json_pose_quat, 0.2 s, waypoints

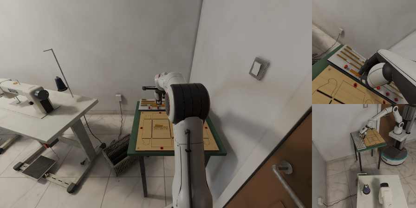R 754 -213 891, 0 -2 -100, 92 -39 1, 0, tips 22 58 176, 33 76 178, 9 76 177, -14 61 80, -31 59 73. Base. Head -23 36. Camera 23 121 1473, 74 -32 -59, -39 -92 0
{"arm": {"position": [0.754, -0.213, 0.891], "rotation": [0.008, 0.833, 0.553, -0.004], "gripper": 0.000, "thumb": [0.022, 0.058, 0.176], "index": [0.033, 0.076, 0.178], "middle": [0.009, 0.076, 0.177], "ring": [-0.014, 0.061, 0.080], "little": [-0.031, 0.059, 0.073]}, "base": [0.000, 0.000, 0.000], "head": [-0.400, 0.627]}

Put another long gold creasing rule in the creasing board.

{"arm": {"position": [0.707, -0.199, 0.888], "rotation": [0.006, 0.833, 0.553, -0.012], "thumb": [0.023, 0.074, 0.170], "index": [0.032, 0.069, 0.174], "middle": [0.008, 0.068, 0.174], "ring": [-0.014, 0.061, 0.079], "little": [-0.030, 0.059, 0.073]}}
